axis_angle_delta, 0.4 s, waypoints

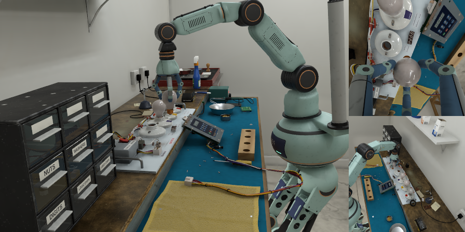R 562 77 1103, -1 0 -100, -86 51 1, 55, tips 0 -35 146, 31 18 146, -32 18 146. Base. Camera 694 1391 1385, -11 -96 -27, -99 12 -4

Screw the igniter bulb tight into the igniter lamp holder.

position: 5.7 -2.4 -0.1; rotation: 0.00 -0.03 1.00 22.2; gripper: 4.0; thumb: 0.0 1.3 -0.4; index: -1.5 -0.9 -0.6; middle: 1.7 -1.1 -0.6
base: 0.0 0.0 0.0
